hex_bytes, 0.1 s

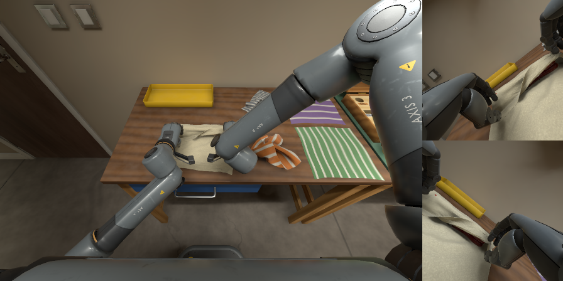R 68 516 430, 0 87 48, -1 -48 87, 20, tips 17 29 123, 25 66 125, 6 65 124, -14 65 121. L -132 518 422, 0 87 49, 1 49 -87, 20, tips 17 -29 123, 25 -65 125, 6 -66 124, -14 -66 121. Base. Head 0 52. Camera 1415, 0 79 62, 100 0 0

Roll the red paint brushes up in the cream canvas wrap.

7FD7C87FE886801801C9880080080080080080080080080080080080080382C8017858027FFC94800800800800800800800800800800800800800800800800800
